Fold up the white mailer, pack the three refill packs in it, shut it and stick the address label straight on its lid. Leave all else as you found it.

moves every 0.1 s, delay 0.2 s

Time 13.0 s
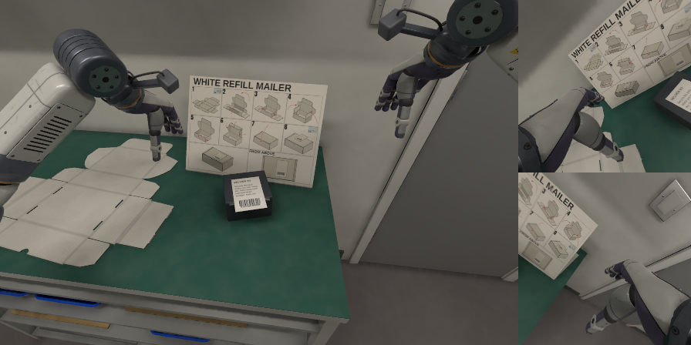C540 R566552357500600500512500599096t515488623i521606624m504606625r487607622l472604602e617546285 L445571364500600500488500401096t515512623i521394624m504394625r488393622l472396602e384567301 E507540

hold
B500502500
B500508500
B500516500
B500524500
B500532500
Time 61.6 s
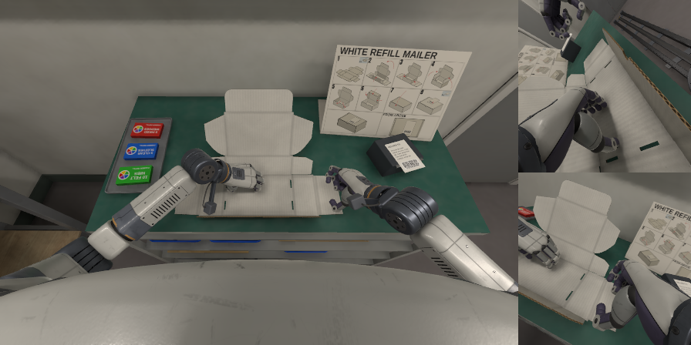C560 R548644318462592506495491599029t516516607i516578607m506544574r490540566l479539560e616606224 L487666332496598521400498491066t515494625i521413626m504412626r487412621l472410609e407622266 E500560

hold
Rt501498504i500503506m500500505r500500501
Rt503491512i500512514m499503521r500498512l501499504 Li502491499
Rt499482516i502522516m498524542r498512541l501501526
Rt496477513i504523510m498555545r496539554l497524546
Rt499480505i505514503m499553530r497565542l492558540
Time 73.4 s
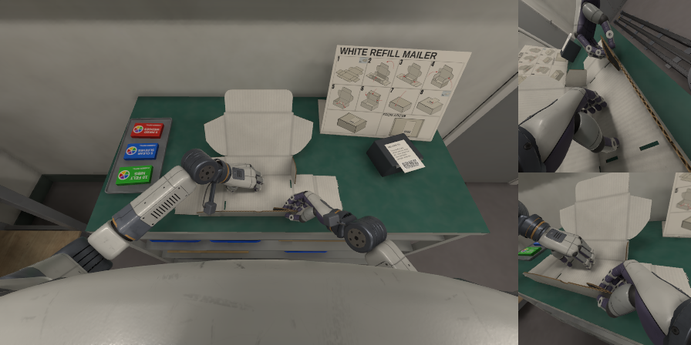C560 R520659309428569497496500600006t515538622i520558624m504559624r487558622l472560610e594620214 L487667332496598521400498491066t515494625i521413625m504412626r487412621l472410609e407622266 E500560

R500501503t501504499i500497499m500499500r500499500l500499500 Li503491500
R502501502t501500500i500501500m500502501r500501500l500501500
R504500501t500498500i500503500m500504501r500504500l500504500
R506500501500499500500t500496500i500505500m500506500r500506500l500506500
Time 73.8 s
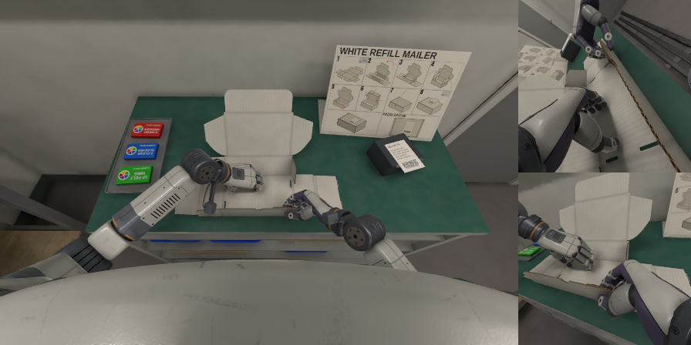C560 R520659310428569497496500600004t515538622i521557624m504557624r487556622l472558610e594620214 L487666332496598521400498491066t515494625i521413625m504412626r487412621l472410609e407622266 E500560

R509500500t500488501i500512501m500513501r500517500l500514500
R511501500499498500500t500484501i500515501m500513501
R515501500499497500500t500483501i500515501m500510501r500512500l501510500 Li502492499
R519501501500496500500t500492501l500507499
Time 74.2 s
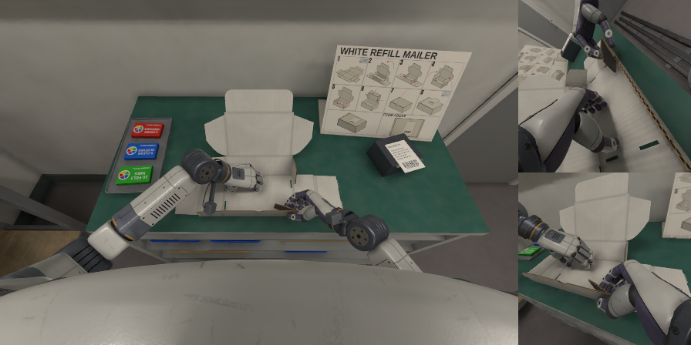C560 R523659310428570497495500600023t515529623i521566625m504567625r487567622l472568610e598618215 L487666332496598521400498491066t515494625i522412626m504412626r487412621l472410609e407622266 E500560

R524500501500495500500t500498501i500501500m500502500
R526499502500494499500t500502500i500497500
R529496507501492497500t500502500 Li501492500
R532491512501489494500
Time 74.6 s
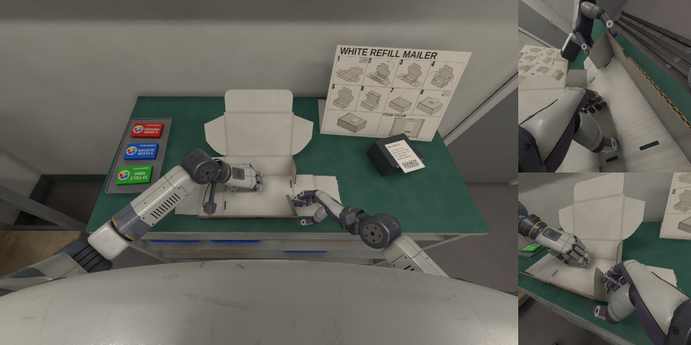C560 R531658309429570492489500599043t515518624i521577625m504574625r487575622l472577609e610611219 L487667332496598521400498491066t515494625i521412625m504412626r487412621l472410609e407622265 E500560

R534487517502487491500
R535485520502486489500
R528487516502488491500
R516492510501493495500
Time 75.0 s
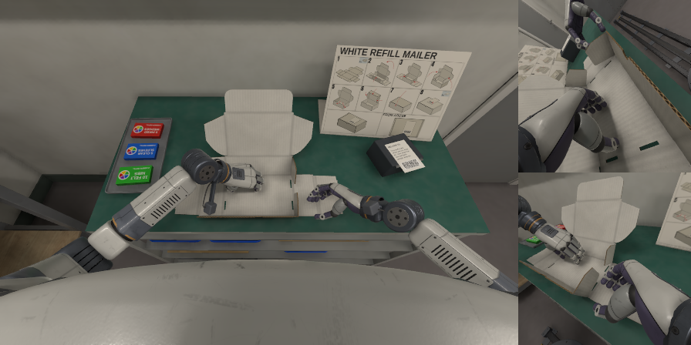C560 R544655313438577484474499597040t515519624i521574625m504574625r487575622l472577609e623600230 L487667332496598521400498491066t515494625i521413625m504412626r487412621l472410609e407622266 E500560

hold
hold
hold
hold
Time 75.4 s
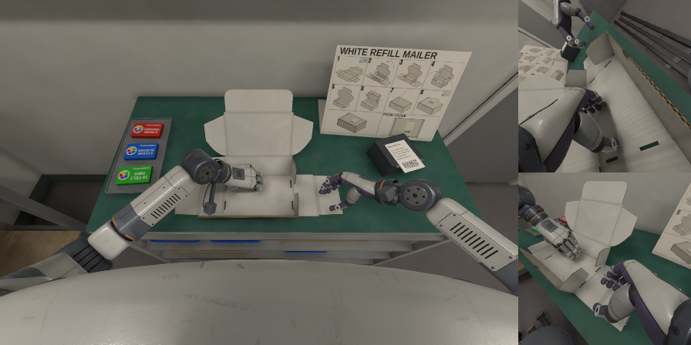C560 R550652316445581480466500594040t515519624i521574625m504574625r487575622l472577609e625597234 L487667332496598521400498491066t515494625i521413625m504412626r487412621l472410609e407622266 E500560

hold
Rt500497501i500505501m500496498r500499499
Rt499487502i498515502m501483488r501487494l502493500
Rt500476500i496523500m502470468r502470476l505474491
Rt500474498i495522498m502475458r502467457l507464473 Li502492500
Rt500480497i496517496m502487463r503480453l505470456
Rt500489498r502494471l504487463
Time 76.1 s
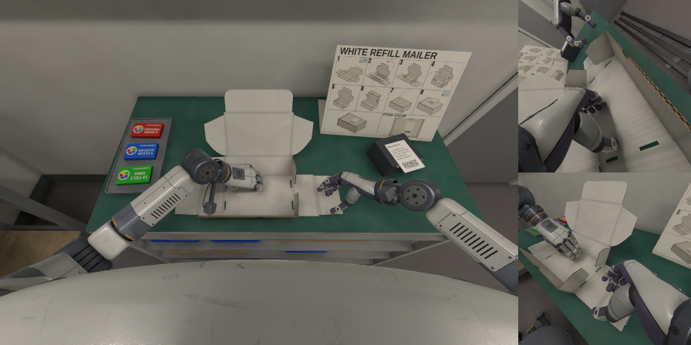C560 R550652316444581480466500594050t514508626i519588627m505557612r487560614l474568608e625597234 L487667332496598521400498491066t515494625i521413625m504412626r487412621l472410609e407622266 E500560

Rr500500487l501498478
Rm500500497r500501496
Rr500500498
Rr500500498l500500498
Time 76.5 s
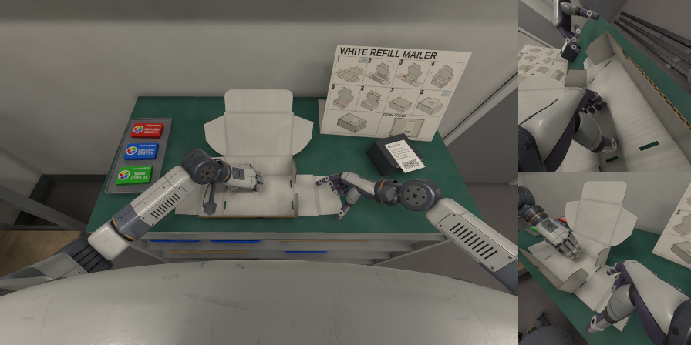C560 R550652316444581480466500594072t515488623i515605623m506544576r490540569l479538563e625597234 L487667332496598521400498491066t515494625i521413625m504412626r487412621l472410609e407622266 E500560

hold
hold
Rl500501500
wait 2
R497498504502496497500t500512501i500483500 L500488498497497501500
R493494506503492494500i500481496 L499467497495494499500
R490491508504490492500t500513501i500483493 L497453499494491497500i500501500
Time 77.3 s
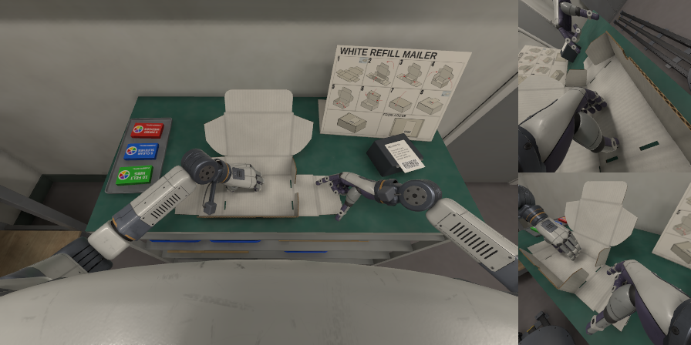C560 R550652316445581480465500594072t515488623i515605623m506544574r490540566l479539560e625597234 L487666332496598521400498491067t515494625i521412626m504412626r487412621l472410609e407622266 E500560

R489490506504490492500t500509497i501487484 L492457497493490497500i499506500e496496503
R489490506505490493500t500511491i500496493 L486468495491488496500i498507500
R490491506505490493500t501513483i500496493 L482478495490487495500
R489492506505490493500t501510488i499500500 L478485496489485494500
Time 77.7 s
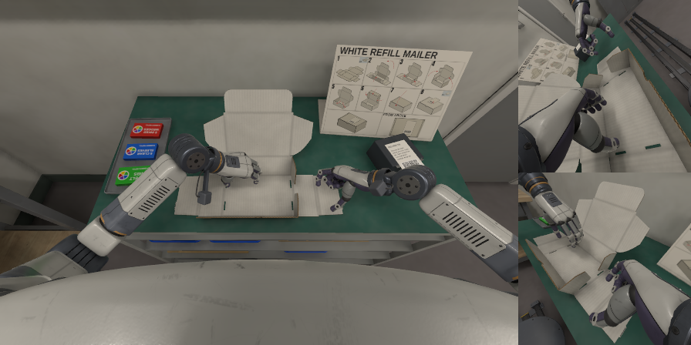C560 R546648318457587478453499588043t515504623i515580613m506544574r490540566l479539560e624599239 L485650329498599511402501478068t515494625i522409625m504412626r487412621l472410609e405620266 E500560

R488492506504490493500t500505501i501493495m500500499r500500499l500500499 L477489496489485494500i500501500
R487493506504490493500t499497504i500499498m500500501r499500500 L476491496488485494500
R486494506505489494500t500500497i500500499 L476491496488485494500
R485495505505489494500t500505493i500498499m500500499r500500499 L476491496489484494500
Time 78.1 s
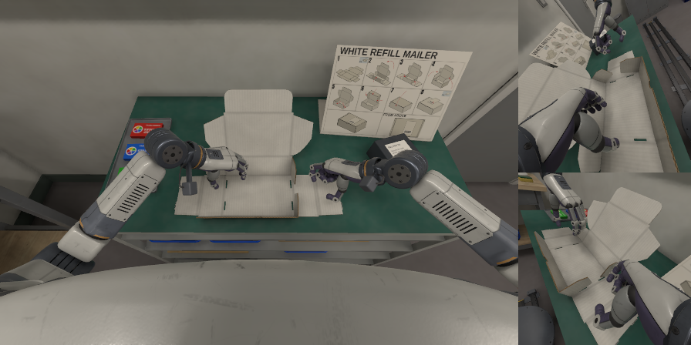C560 R541645321470593478439499579030t516515615i516576608m506544574r490540566l478539559e621601248 L475643327507600494410504456066t515494625i521413625m504412626r487412621l472410609e399619261 E500560

R484496505505489494500t500501494i500501499m499500500r500500501 L476492496489484494500
R483497504506490494500t499501501i500497498m500500499r500501500 L476492497490484494500
R482499504506490495500t500498498i500502500m500500501r500500501 L477495500492484494500t500496500i500505500m500505500r500505500l500505500
R481500504506489496500 L478498503494484495500t500491500e495500481
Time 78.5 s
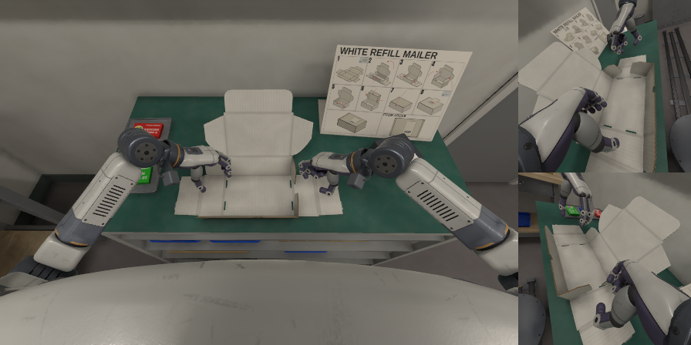C560 R536643323480596481429499570028t516517608i516576607m506544574r490540566l478539559e618603254 L467640325517597483421503439066t515494625i521413625m504412626r487412621l472410609e395617256 E500560

R480500504506489496500 L480500506496483495500i500505500m500505500r500505500l500505500e498502481
R479501504506489496500 L481502509498482495500t500497500i500505500m500505500r500505500l500504500
R479501503505489496500 L482505512500481495500t500502500i500501500m500501500r500505500
R479501503506489496500 L482506514501481495500t500496499i500503500m500502499
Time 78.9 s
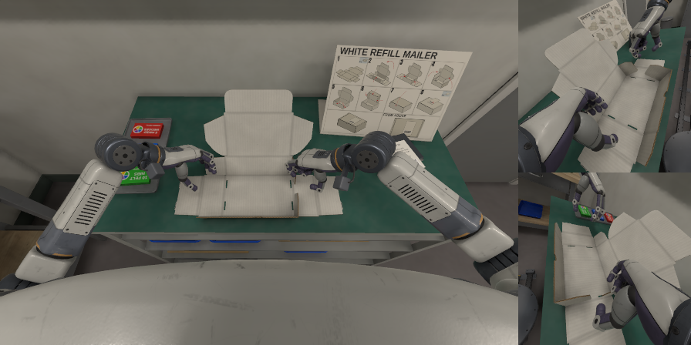C560 R527643325490599488418498557030t516516607i516577607m506544574r490540566l478539559e612608262 L458639327531594482441504420053t515486625i521419625m504418626r487418621l472417609e392617247 E500560

R478501503506489496500 L483507514502480495500t500498500m500502500
R479504503506489496500 L484507514503481496500t500493499i500504499m500503499
R480507502505489497500 L484508515503481496500t499500500i500501500m500500501
R481512502506489497500 L485508517502482496500t500501500m500501500
